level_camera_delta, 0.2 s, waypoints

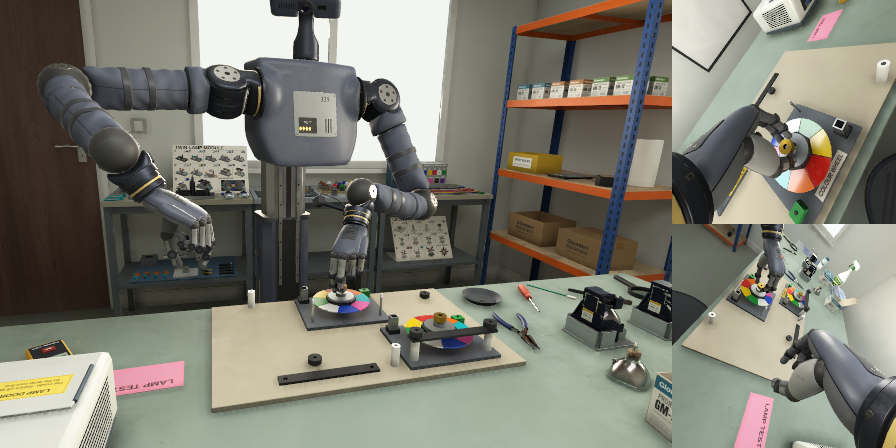R -252 256 712, 0 100 0, 99 0 15, 14, tips 15 27 124, 15 68 125, 6 44 74, -10 40 66, -21 39 60. L 24 366 896, -1 100 1, 26 0 97, 23, tips 15 -27 124, 24 -65 125, 6 -65 125, -10 -40 66, -21 -39 60. Base. Camera 444, 1 24 97, 100 -3 0

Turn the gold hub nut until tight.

R500500500500500500499t500501500i500500500m500499499r500500500l500500500 L500500499499504499496t500498500i500504500m500498500r500500500l500500500
